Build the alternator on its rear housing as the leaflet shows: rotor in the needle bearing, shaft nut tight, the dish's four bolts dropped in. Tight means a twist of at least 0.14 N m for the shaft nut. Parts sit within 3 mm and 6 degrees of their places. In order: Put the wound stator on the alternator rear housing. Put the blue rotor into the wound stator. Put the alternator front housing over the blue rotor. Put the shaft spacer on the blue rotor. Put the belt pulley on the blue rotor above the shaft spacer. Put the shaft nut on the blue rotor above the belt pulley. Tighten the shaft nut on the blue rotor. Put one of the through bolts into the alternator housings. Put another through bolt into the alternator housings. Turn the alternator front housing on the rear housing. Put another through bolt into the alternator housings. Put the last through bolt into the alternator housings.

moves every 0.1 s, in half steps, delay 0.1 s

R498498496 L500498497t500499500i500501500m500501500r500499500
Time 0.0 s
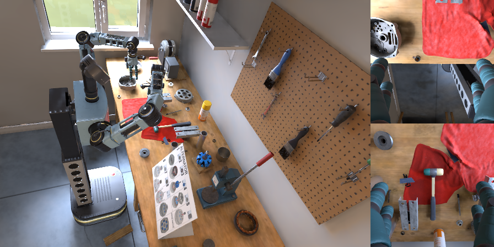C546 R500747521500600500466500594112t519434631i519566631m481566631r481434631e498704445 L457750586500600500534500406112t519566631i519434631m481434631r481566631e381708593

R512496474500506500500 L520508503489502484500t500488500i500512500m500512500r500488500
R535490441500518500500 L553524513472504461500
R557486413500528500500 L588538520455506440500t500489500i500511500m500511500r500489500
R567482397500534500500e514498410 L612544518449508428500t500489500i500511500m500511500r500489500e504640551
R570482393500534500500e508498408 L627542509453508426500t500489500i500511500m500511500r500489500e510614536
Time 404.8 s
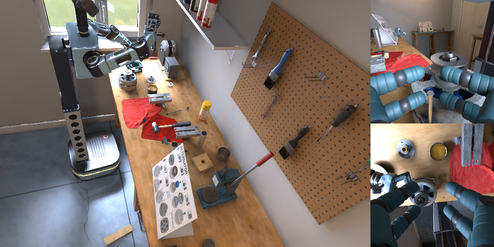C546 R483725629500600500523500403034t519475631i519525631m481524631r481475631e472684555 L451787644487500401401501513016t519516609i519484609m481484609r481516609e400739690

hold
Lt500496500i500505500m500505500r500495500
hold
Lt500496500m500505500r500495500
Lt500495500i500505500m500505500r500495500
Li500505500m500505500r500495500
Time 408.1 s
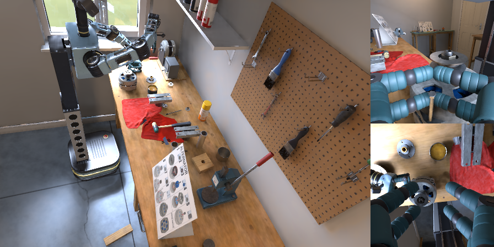C546 R483725629500600500523500403034t519475631i519525631m481524631r481475631e472684555 L451788645487500401401501513000t519507609i519494609m481493608r481507608e399739689

L504498495i500501499
L505498496r500499500
L504498501m500501500
L502498504t500499500
L498500506
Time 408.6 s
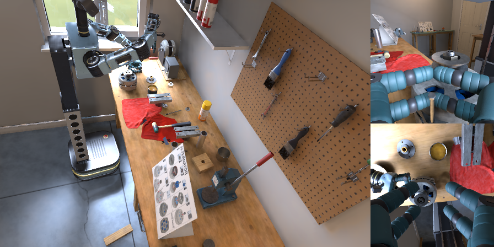C546 R483725629500600500523500403034t519475631i519525631m481524631r481475631e472684555 L452788644486500401401501514000t519508608i519494608m481494608r481506608e400739689

L495500506r500500499
L492500504i500502499m500500499
L489498501
L488498496t500499499
L491498493m500502498
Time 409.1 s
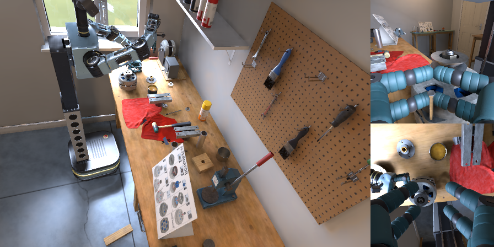C546 R483725629500600500523500403034t519475631i519525631m481524631r481475631e472684555 L451788645487500401401501513000t519507609i519494608m481492609r481507608e400739689

L496500489
L501500488r500499500
L507500491
L511498496m500502499
L510498503
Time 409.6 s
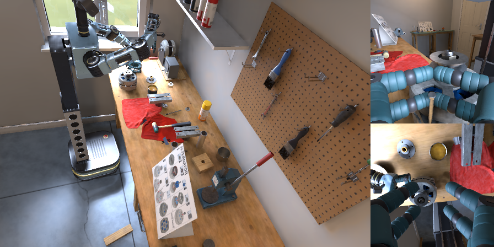C546 R483725630500600500523500403034t519475631i519525631m481524631r481475631e472684555 L451788644487500401401501513000t519507608i519494608m481493608r481506608e400739689

L505498506
L502498507
hold
L499498502m500502499r500497498
hold
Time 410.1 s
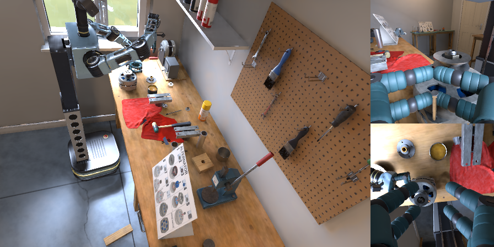C546 R483725629500600500523500403034t519475631i519525631m481524631r481475631e472684555 L453788645487500401401501513000t519507608i519494608m481494608r481508610e401740688

hold
Li500501499m500500499r500498498
Lt500504500i500496500m500495501r500503498
Lt500508501i500491501m500490502r500508499
Lt500509501i500490501m500489502r500509499
Lm500492501
hold
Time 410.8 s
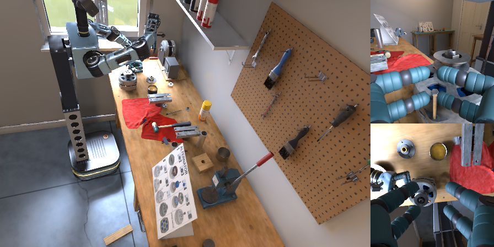C546 R483725629500600500523500403034t519475631i519525631m481524631r481475631e472684555 L453788645487500401401501513010t519514609i519488609m481488609r481514609e401740688

Lr500501500
hold
Lt500499500r500499500
Lm500501500
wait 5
L498498496
hold
hold
L493496492
L487492490
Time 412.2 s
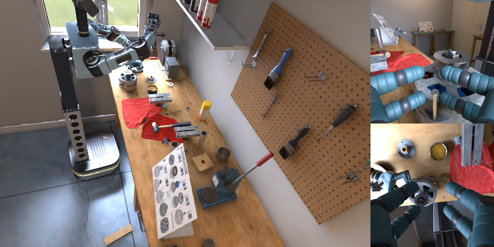C546 R483725630500600500523500403034t519475631i519525631m481524631r481475631e472684555 L453788645487500401401501513016t519516609i519484610m481484609r481516609e401740688

L487492490
hold
hold
hold
hold
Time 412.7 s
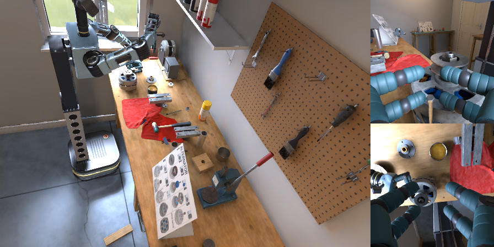C546 R483725630500600500523500403034t519475631i519525631m481524631r481475631e472684555 L451787644487500401401501513016t519516609i519484610m481484609r481516609e399739690

Lt500495500i500505500m500505500r500495500
hold
Lt500495500i500505500m500505500r500495500
Lt500495500i500505500m500505500r500495500
Lt500495500i500505500m500505500r500495500
Lt500495500i500505500m500505500r500495500
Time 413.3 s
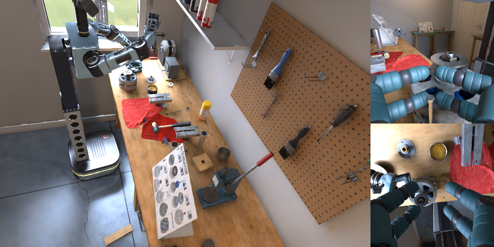C546 R483725630500600500523500403034t519475631i519525631m481524631r481475631e472684555 L451787644487500401401501513003t519509609i519490610m481490609r481510609e399739690

Lt500496500i500505500m500505500r500495500
Lt500498499i500503498m500503498r500498499
Lt500497498i500504497m500504497r500496498
Lr500497498
Lm500503498
Li500503498
hold
Lt500499499
Lr500498498
L500500500i500502498
Lm500502498
L499500502
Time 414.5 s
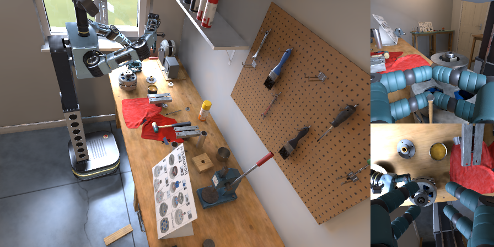C546 R483725630500600500523500403034t519475631i519525631m481524631r481475631e472684555 L451787644487500401401501513000t519506609i519493609m481494609r481507609e399739690

hold
L496500499t500499499
L494500498
L492500497
L494498495
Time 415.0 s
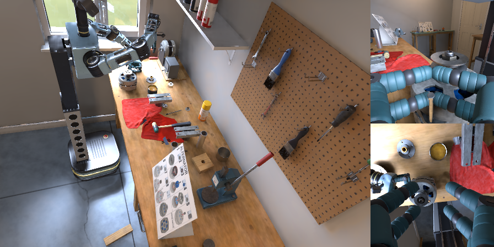C546 R483725629500600500523500403034t519475631i519525631m481524631r481475631e472684555 L451788645487500401401501513000t519506609i519493609m481494609r481507609e400739689

L498498493r500499499
L501498493
L505498494i500502498
L505498496
L506498499t500500499
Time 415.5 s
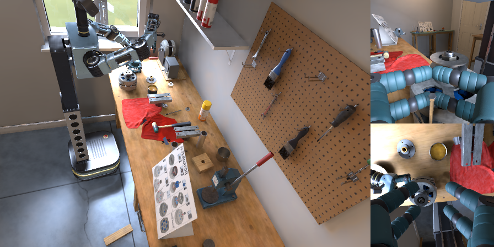C546 R483725630500600500523500403034t519475631i519525631m481524631r481475631e472684555 L451788644487500401401501513000t519506609i519493609m481494609r481507609e399739689

L503498502i500501499
L499498504
L494500505
L490500503
L487500500i500502499m500501499
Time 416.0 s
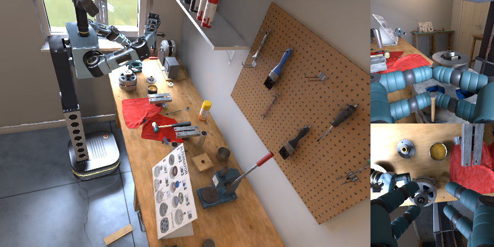C546 R483725629500600500523500403034t519475631i519525631m481524631r481475631e472684555 L452788645487500401401501513000t519506608i519493609m481494609r481507609e400739689

L488500496
L492500491
L496498489t500499500
L501498488m500501499
L507498491m500500499r500500499
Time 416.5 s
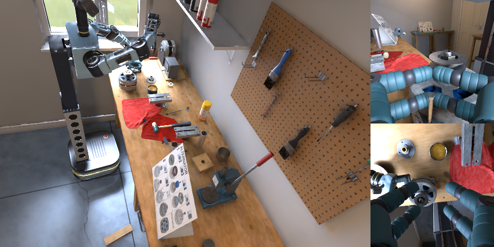C546 R483725630500600500523500403034t519475631i519525631m481524631r481475631e472684555 L451788644487500401401501513000t519507609i519493609m481494609r481506608e399739690

L511498496
L510498503r500500499
L507498508
hold
hold
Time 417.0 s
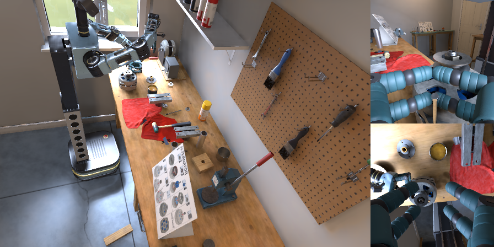C546 R483725629500600500523500403034t519475631i519525631m481524631r481475631e472684555 L452788644486500401401501514000t519506609i519493609m481493608r481507608e401740688

Lm500501499
Lt500498499
Lr500498499
Lm500502499
Lt500500499i500501499m500501500
Lt500505500i500496499m500496500r500503499
Lt500510500i500491500m500491501r500507499
Lt500510501i500490501m500489501r500509500
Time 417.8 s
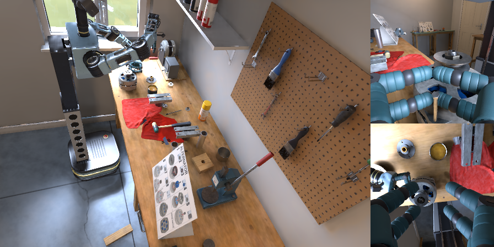C546 R483725629500600500523500403034t519475631i519525631m481524631r481475631e472684555 L453788645487500401401501513000t519508608i519492608m481493608r481509609e401740688

Lm500492501
Li500496500r500504500
Li500499500r500501500
hold
Lt500499500i500501500m500501500r500499500
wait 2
L496498505
L494498511
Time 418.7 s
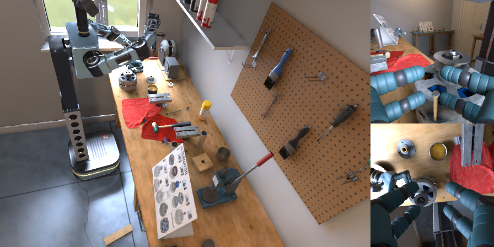C546 R483725630500600500523500403034t519475631i519525631m481524631r481475631e472684555 L453788645487500401401501513016t519516609i519484609m481484609r481516609e401740688

L493498515
L493498515
hold
hold
hold
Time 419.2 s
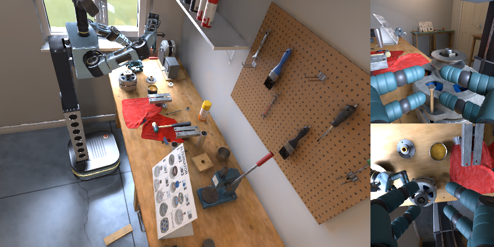C546 R483725630500600500523500403034t519475631i519525631m481524631r481475631e472684555 L452788648487500401401501513016t519516609i519484609m481484609r481516609e401740688

L498498499
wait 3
L498496496t500495500i500505500m500505500r500495500
hold
Lt500495500i500505500m500505500r500495500
Lt500495500i500505500m500505500r500495500
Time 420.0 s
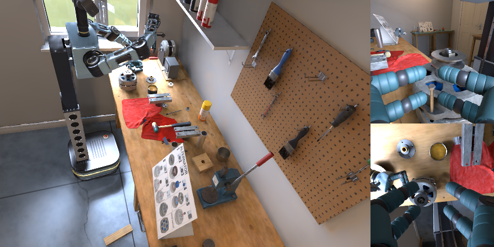C546 R483725630500600500523500403034t519475631i519525631m481524631r481475631e472684555 L452788648487500401401501513010t519513609i519487609m481487609r481513609e401740688

L498498496t500495500i500505500m500505500r500495500
Lt500495500i500505500m500505500r500495500
Lt500496500i500505500m500505500r500495500
Lt500498498i500503498m500503498r500498498
L496498495t500497498i500504497m500504497r500497498
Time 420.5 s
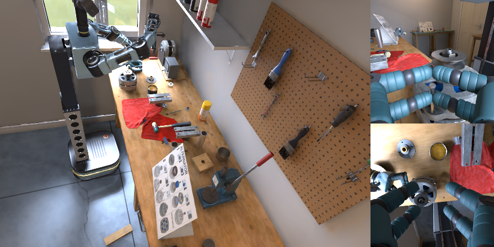C546 R483725630500600500523500403034t519475631i519525631m481524631r481475631e472684555 L452788648487500401401501513000t519506610i519493610m481494609r481507609e401740688

L498498493i500503497m500502498
L497498490i500503498
Lt500498499r500498499
L497498490m500501499r500499499
hold
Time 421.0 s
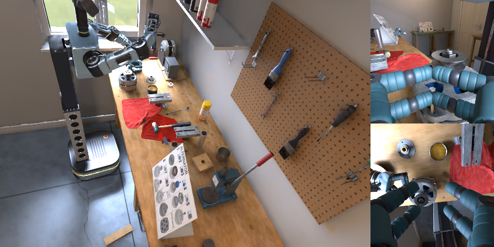C546 R483725630500600500523500403034t519475631i519525631m481524631r481475631e472684555 L452788647487500401401501513000t519505609i519493609m481494609r481506608e400740688

L496498492t500499499i500502499
L498498493r500499499
L498498493i500502498m500500499r500500499
L498498493
hold
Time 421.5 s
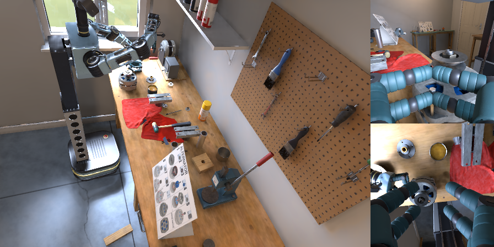C546 R483725630500600500523500403034t519475631i519525631m481524631r481475631e472684555 L452788646487500401401501513000t519506609i519493609m481494608r481506608e400740689

hold
Lt500499499
Li500502499m500499500
Lr500501500
Li500501499
Lt500501499i500500499m500499500r500502500
L497498500t500505500i500496500m500494501r500505501
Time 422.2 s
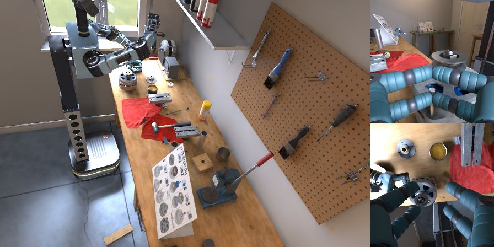C546 R483725630500600500523500403034t519475631i519525631m481524631r481475631e472684555 L452788646487500401401501513000t519506609i519493609m481493608r481507608e400740689

L499498504t500510500i500491500m500490501r500510501
L499498507t500510500i500490500m500489501r500510501
L499498507t500507500i500493500m500493500
L499498507m500497500r500503500
L499498507
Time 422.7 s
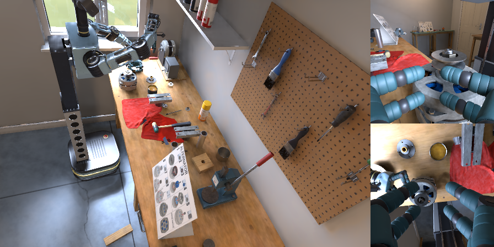C546 R483725630500600500523500403034t519475631i519525631m481524631r481475631e472684555 L452788647487500401401501513017t519517609i519484609m481483609r481518609e400740688

Lr500499500
L499498502t500499500m500501500
hold
Li500501500r500499500
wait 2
L501474516t500499499i500501499m500502499r500498499
L501452534502500497500t500497499i500504498m500504498r500496498
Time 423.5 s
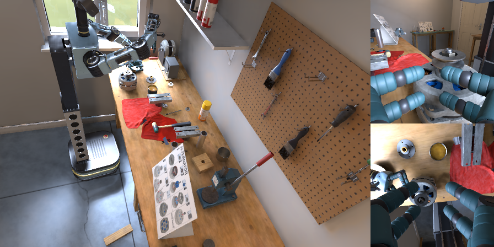C546 R483725630500600500523500403034t519475631i519525631m481524631r481475631e472684555 L452788649487500401401501513016t519516609i519484609m481483609r481517609e401740688

L500444556515508487500t500499499i500502499m500501499r500498499e503450522
L495452565531518476500t500498499i500504498m500504498r500496498
L491474571547530465500t500501501i500499501m500499501r500501501
L489492573559536457500
L487506573565540452500i500498502m500498502r500502502
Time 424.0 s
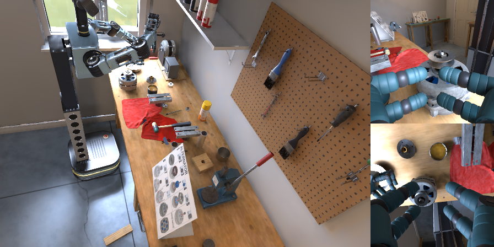C546 R483725630500600500523500403034t519475631i519525631m481524631r481475631e472684555 L452780659480515403403509521011t519514608i519487607m481487607r481513607e401730692

L485512575569542450500
L482514575570544448500
L484516576570544448500
L482516575570544448500
L482516575570544448500
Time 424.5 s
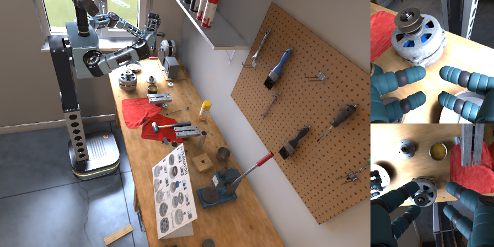C546 R483725630500600500523500403034t519475631i519525631m481524631r481475631e472684554 L449784676470565430420522555014t519515609i519485609m481485609r481515609e397715698

L481516574570542448500
L481518574570542448500e425458528
L482518572569542450500e416478526
L483516568565540452500e416498524
L490510545548528464500
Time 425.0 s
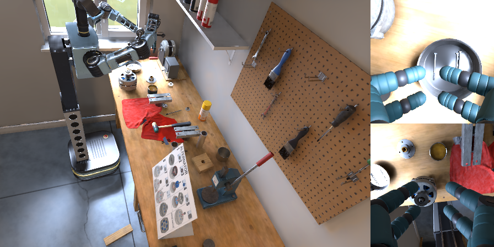C546 R483725630500600500523500403034t519475631i519525631m481524631r481475631e472684555 L445789693486597479448511585014t519515609i519485609m481485609r481515609e383704705

L494504524
hold
L500498500504502498500
L500498497
hold
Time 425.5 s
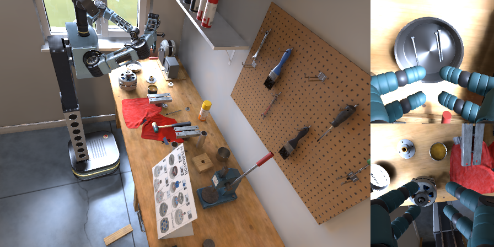C546 R483725630500600500523500403034t519475631i519525631m481524631r481475631e472684555 L445790700500600500460500592014t519515609i519485609m481485609r481515609e374705707

hold
L498522483496494499500
L499548469492488497500
L500568457488484496500
L501574456486482495500
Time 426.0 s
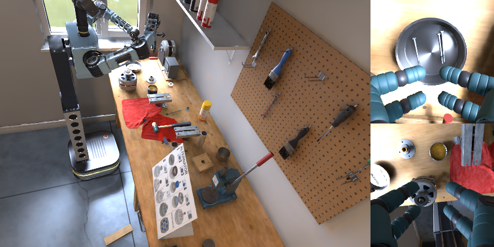C546 R483725630500600500523500403034t519475631i519525631m481524631r481475631e472684555 L445793698501600499458502591014t519515609i519485609m481485609r481515609e375706707

L501576460488482493500
L500576464489484494500
L497572475
L497566485
L499546492
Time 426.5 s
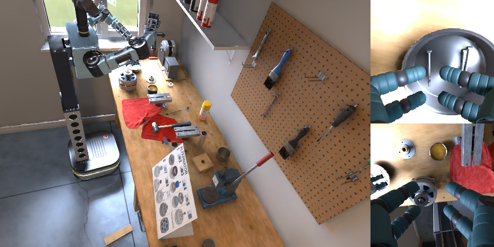C546 R483725630500600500523500403034t519475631i519525631m481524631r481475631e472684555 L445809690505599491448510585014t519515609i519485609m481485609r481515609e379712706

L498524496
hold
hold
hold
hold
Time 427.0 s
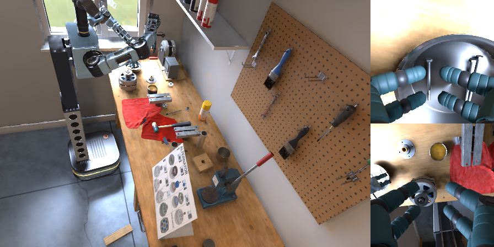C546 R483725630500600500523500403034t519475631i519525631m481524631r481475631e472684555 L445815690505599491448511585014t519515609i519485609m481485609r481515609e381715705

L502512497500502500500
L502524497500504500500
L502528497
L501524498i500499500
hold
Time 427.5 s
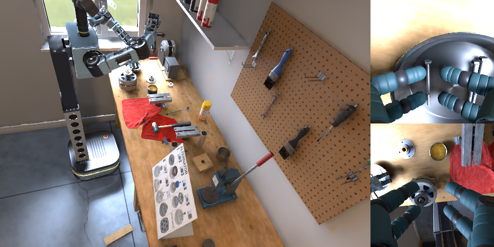C546 R483725630500600500523500403034t519475631i519525631m481524631r481475631e472684555 L446818690505599490449511585014t519515609i519485609m481485609r481515609e382717705

L498510496
Lr500502501
Li500498502r500503502
Lr500503503
Lt500501501i500498503r500504504
hold
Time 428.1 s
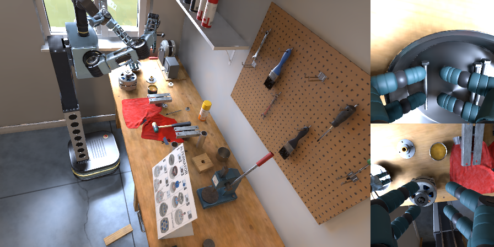C546 R483725629500600500523500403034t519475631i519525631m481524631r481475631e472684555 L446819690505599490449512585014t519515609i519485608m481485609r481514607e383718704

L497506500i500497503
L495506504i500497503r500505505
L491506508504500501500t500501501
L490506510508500503500r500506505e498510499
L489508511514500508500t500501501r500506505
L489508511519500512500t500501501
L489508507518500509500r500506504
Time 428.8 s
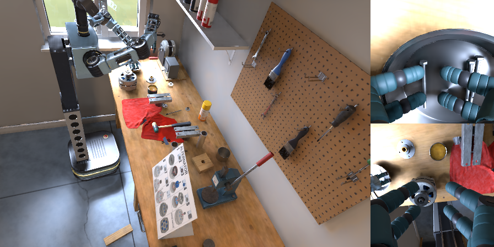C546 R483725629500600500523500403034t519475631i519525631m481524631r481475631e472684555 L445819692504600492449509586016t519516609i519483610m481485609r481515609e382718705

L493508502t500500499
Lt500499499i500500501
hold
Li500501501
Lm500499501
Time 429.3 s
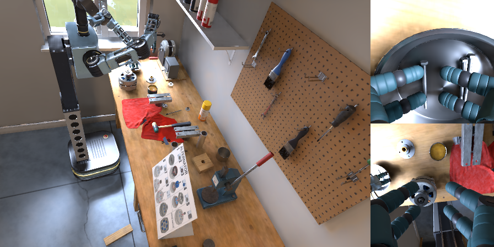C546 R483725629500600500523500403034t519475631i519525631m481524631r481475631e472684555 L444819693501600499449502586016t519515609i519483610m481485609r481516609e383718704

L496508499
L496502499
L497498498i500501500r500505503
L499498494
L499500492
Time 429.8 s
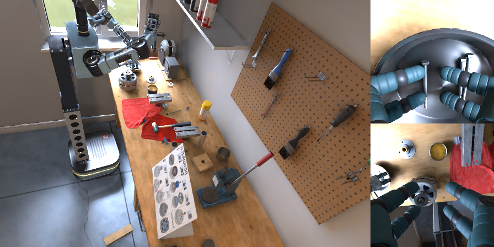C546 R483725630500600500523500403034t519475631i519525631m481524631r481475631e472684555 L444819693501600499449501586015t519515609i519484610m481484610r481518611e383718704

L496500489r500501501
L491500488502500501500m500500499
L487500487r500499499
L487504487i500498500
L489508491r500499499
